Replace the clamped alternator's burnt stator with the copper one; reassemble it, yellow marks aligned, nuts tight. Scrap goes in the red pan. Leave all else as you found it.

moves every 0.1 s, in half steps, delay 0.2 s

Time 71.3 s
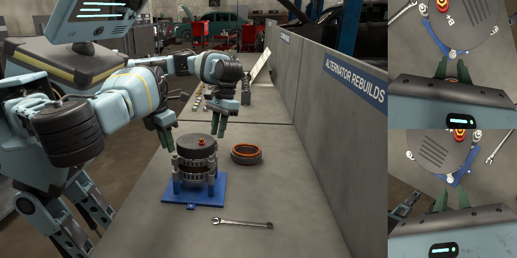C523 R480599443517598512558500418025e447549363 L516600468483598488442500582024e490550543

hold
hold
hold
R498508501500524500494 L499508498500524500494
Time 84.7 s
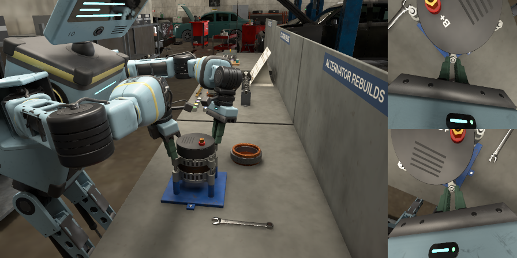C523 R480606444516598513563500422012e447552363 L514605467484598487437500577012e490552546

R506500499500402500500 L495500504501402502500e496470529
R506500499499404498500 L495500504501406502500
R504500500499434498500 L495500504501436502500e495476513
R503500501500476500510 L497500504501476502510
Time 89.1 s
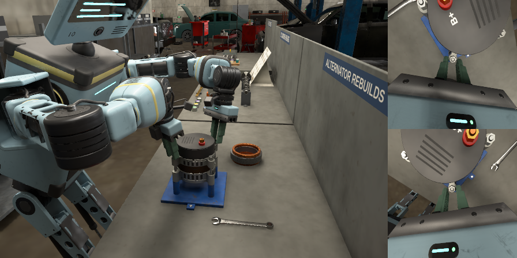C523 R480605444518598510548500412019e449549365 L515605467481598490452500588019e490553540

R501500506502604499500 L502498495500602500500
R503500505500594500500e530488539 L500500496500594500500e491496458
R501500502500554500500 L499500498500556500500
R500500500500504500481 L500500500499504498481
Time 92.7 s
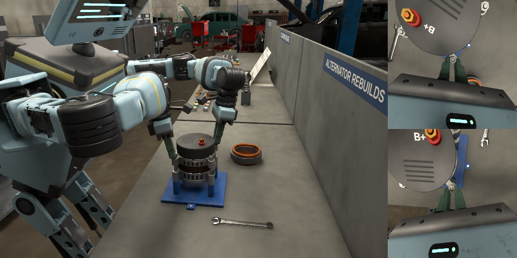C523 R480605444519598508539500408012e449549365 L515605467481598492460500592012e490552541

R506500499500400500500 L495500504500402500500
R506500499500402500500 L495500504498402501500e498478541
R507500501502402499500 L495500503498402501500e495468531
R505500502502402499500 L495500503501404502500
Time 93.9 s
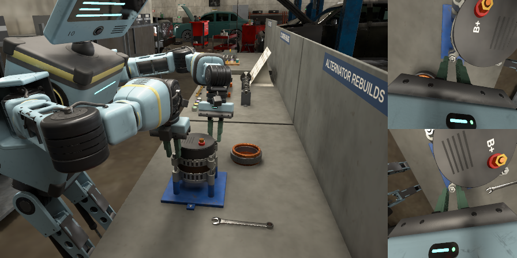C523 R481605444509598518589500454019e446552362 L514605468490598481411500546019e490550549

R495500504500598500500 L503500496502598499500
R498498505500600500500 L505496496499600498500
R498500505500600500500 L500502496500600500500e493500450
R500500504502602499500 L500500496500602500500
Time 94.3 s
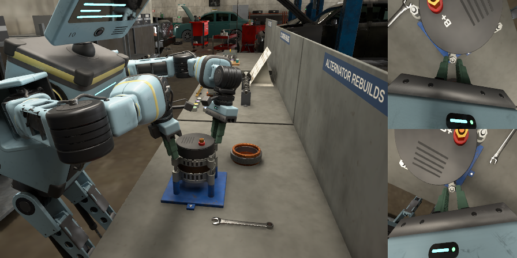C523 R480605444520598507535500406019e451548367 L515604467481598493466500594019e490553538

R500500504502600499500e528484540 L500500496500598500500
R502500504500564500500 L498502496500564500500
R501500502500516500481 L500500500499516498481
R499502498500460500500 L499500503500460500500
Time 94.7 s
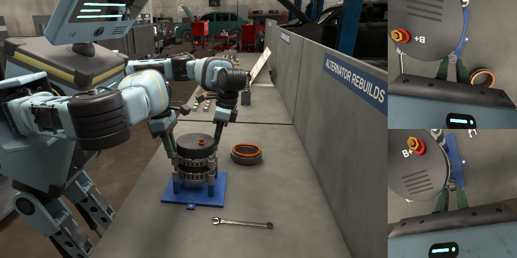C523 R480605445519598492462500407019e456545374 L515605466481598508538500593019e488552529

R499500498503416501500 L500500504500416500500e509498536
R501500497501396502500 L500500504500398500500
R501500497500396500500 L500500504500398500500
R501500497500398500500e471512467 L498500505500400500500e506494553
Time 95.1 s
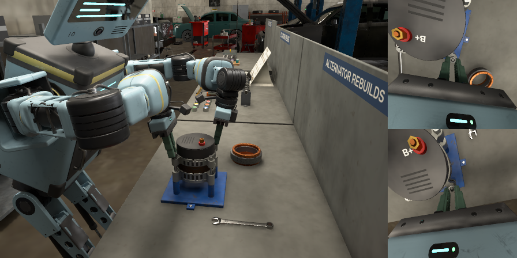C523 R480605445520598500500500400012e452548368 L515605467480598500499500600012e489552536

R504500498500400500500 L498500505500402500500
R504500498500402500500 L497500504500402500500e500478545
R504500498500402500500 L497500504500402500500
R504500500500402500500 L495500504500404500500e496470533
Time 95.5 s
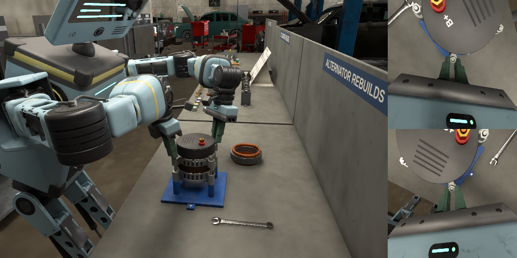C523 R481605444513598515575500434012e447551363 L514605467487598485425500566012e490550547

R504496500500402500500 L495494504498402501500
R504492500500410500500e507500505 L495490503498410501500
R503492501500444500500 L496492502500444500500
hold
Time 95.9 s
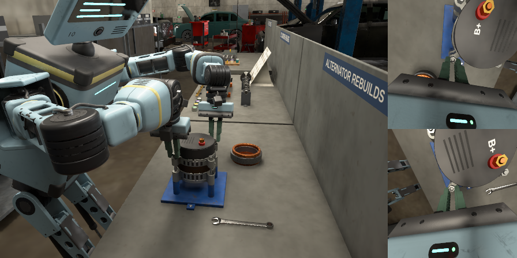C523 R482604443500598521600501498012e447553363 L513604468500598479400501502012e489544553

L499500503501498502500
hold
R500496500 L501494502
R497478499500504500500 L502478504501504502500
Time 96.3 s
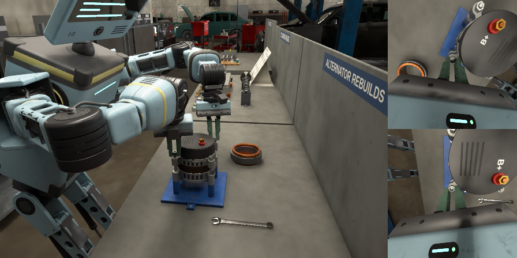C523 R482604443498598521600500507012e448552363 L513603468502598479400500493012e489543553

R491466495500512500500 L508464507500514500500
R472476483500538500500 L527474518502538499500
R455500471500564500500 L544498527502564499500
R454528469500578500500 L548528530500578500500e508534489
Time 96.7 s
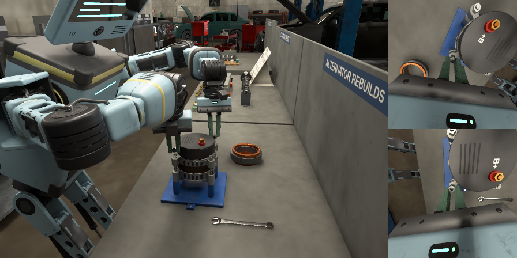C523 R480599443500598521600500499012e445550361 L515598469500598479400500501012e489542554

R461554475500580500500e465512473 L541554525500580500500e508542480
R479586488500572500500 L524586513502572499500e507556472
R496606500500562500500 L509608500502564499500e504564467
R500616504501554502500 L501618497500556500500e502564468
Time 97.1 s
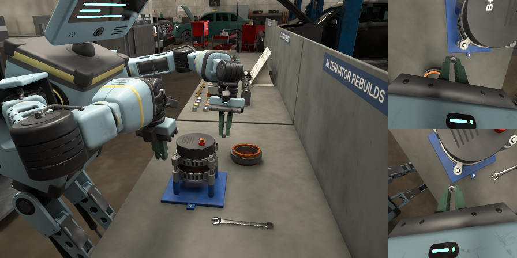C523 R471607437512598517584499446012e438553355 L524606475489598482416500554012e490552550

R501608502500546500500 L498610496500546500500
R501588502500528500500 L498588496499526498500
R504568503502510499500 L497568499499510498500
R503544501 L500544500
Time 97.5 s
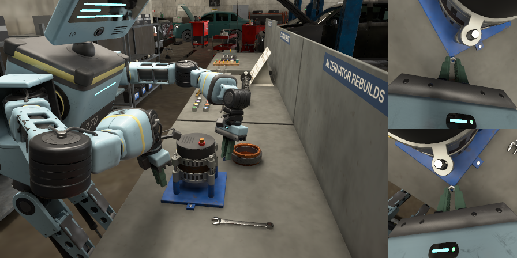C523 R471631437516598512559500419012e441565358 L524630474482598488442499581012e490565543

R500526500 L500526500
R500510500
R500504500
L500502500
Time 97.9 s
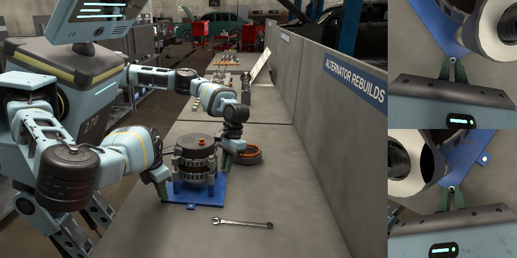C523 R471639438517598512557500418012e441569358 L524638474483598488443500582012e490569543

hold
R500504500498500501510 L500502500500500500510
R500502500498500501509 L500500500500500500509
R500496500 L500498500
R500492500 L502494499
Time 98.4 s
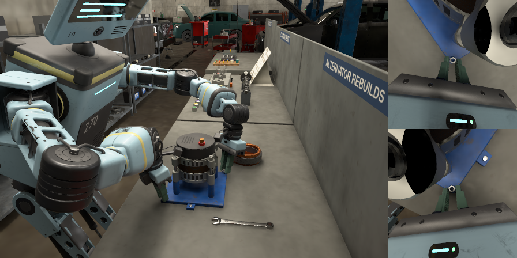C523 R471639438517598512557500418021e442569358 L524639474483598488443500582021e490569543

R499488498 L503488501
R496468495 L504468505
R495446489500496500500 L503446512500494500500e504464518
R510436475500476500500 L485434525500476500500
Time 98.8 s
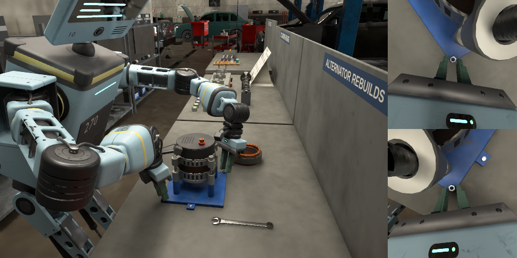C523 R471636437517598512557500418021e441567358 L524635474483598488443500582021e490568543

R532436460500456500503 L465434537500456500503
R550440456500444500500 L449444545500444500500
R559446456500438500500 L440450545500438500500e486454596
R566450461500434500500 L432452540499434503500e483456584
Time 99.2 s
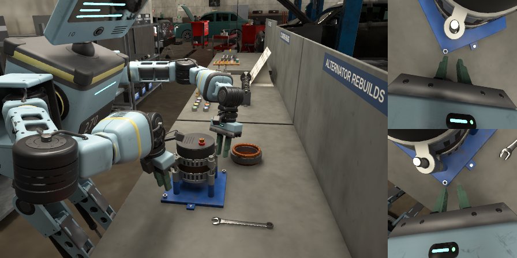C523 R477622430513598516578500437024e434559353 L518622482488598484422501563024e490558559

R571452468500432500500e520476513 L426450531499432503500e479456570
R579450479500432500500 L421450521501432502500e479452553
R584446490499430498500 L418446509500430500500
R583448502500426500500 L414450497499428503500
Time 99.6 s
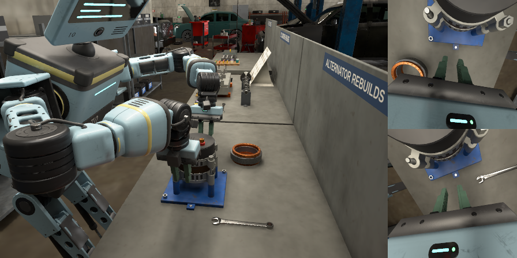C523 R492611423504598521598500481024e437554355 L502611489497598480402501518024e486548575

R581446516500426500500 L417448485499428503500
R572448529499428498500 L428448471500428500500e496438464
R545462551498436496500 L454462447500436500500e503446434
R519478566499448498500e548486563 L481480429499448503500e506464417
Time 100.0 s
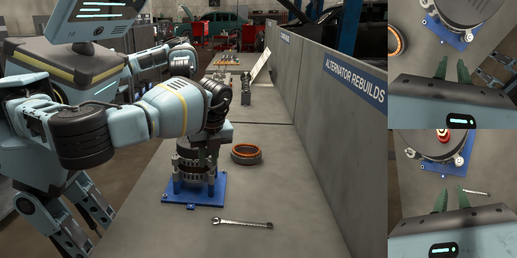C523 R509600426492598520594501535024e452551368 L485599486508598481406501465024e483536573

R497508557498470501500 L503506438499468503500
R489514541499490498500 L517512458
R487522520 L511518481
hold
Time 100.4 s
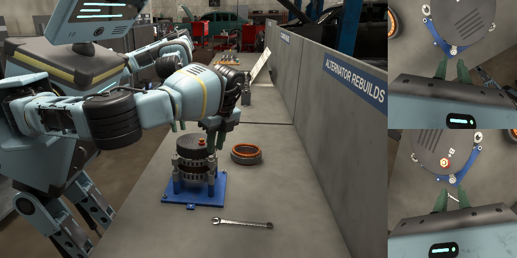C523 R511599438487598517582501557024e459550377 L484599474512598483418500443024e485532559

L500500500
R500500500 L500500500500500500500
hold
hold
R500502500500504500495 L501502502500504500495
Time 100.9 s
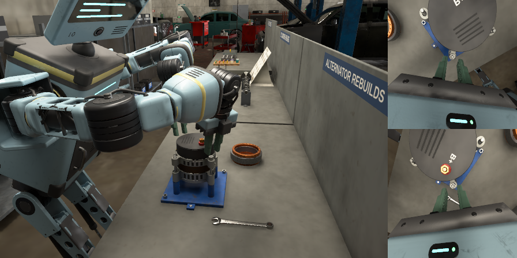C523 R510600438488598517582500557024e459550377 L485600473512598483418500443024e486533558

R500510500500522500500 L501508502500524500500
R500518500500546500500 L503516501500546500500
R499522498500566500500 L504522500500566500500
R499522498502578499500e480498472 L504522500501578502500e505534511
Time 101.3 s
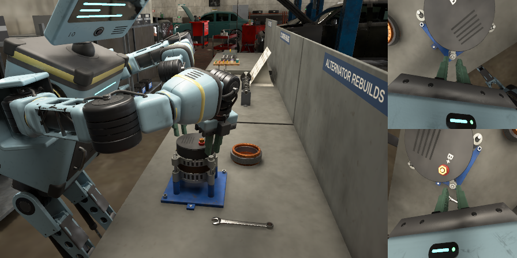C523 R510602439491598519591501542019e458551376 L485601473509598481409500458019e486536560

R497518499502584499500 L503518501501584502500e506530508
R496512500500582500500 L503512501500582500500e506530504
R496508500500568500500 L503508501499568498500e505526497
R497506499500550500500 L503506501500550500500e504514494
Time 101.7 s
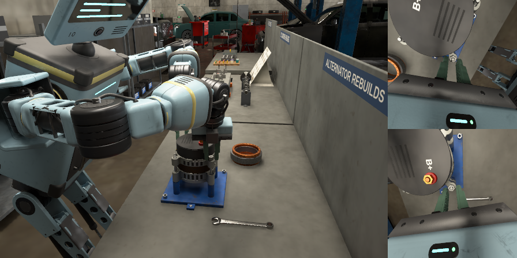C523 R509606438504598521599500483019e454550371 L486605473496598480401500517019e488543562

R500500500500526500500 L502502499500526500500
R500500500500508500481 L500502500500508500481
hold
hold
